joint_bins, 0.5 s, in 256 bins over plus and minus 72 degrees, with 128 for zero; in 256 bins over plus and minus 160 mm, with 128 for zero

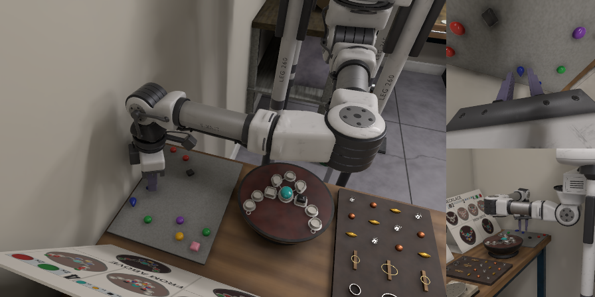R joints -8 90 92 101 95 82 141, 630 -374 38, 8 -11 -99, 82 57 0, 27. Torso joints 650. Camera 994 -75 590, -67 -22 -71, -32 95 1

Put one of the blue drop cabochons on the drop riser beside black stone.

129 127 129 127 128 128 129 64 128
